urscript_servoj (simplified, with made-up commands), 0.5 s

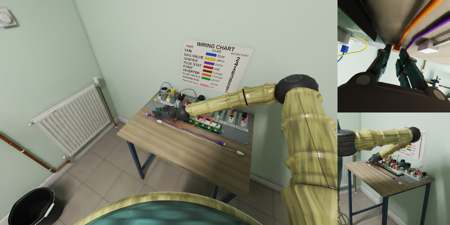R joints 97 28 54 103 -19 15 115, 802 105 36, 47 74 -47, -84 54 0, 23. Torso joints 681. Base. Camera 133 2 683, 72 2 -69, 3 -100 0
servoj([1.6847, 0.4869, 0.9411, 1.7925, -0.3245, 0.2545, 2.0116])
rq_move(202)
set_torso([0.681])
set_base([0.000, 0.000, 0.0000])

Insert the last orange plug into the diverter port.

servoj([1.6841, 0.4882, 0.9413, 1.7942, -0.3250, 0.2552, 2.0113])
rq_move(238)
set_base([0.000, 0.000, -0.0004])
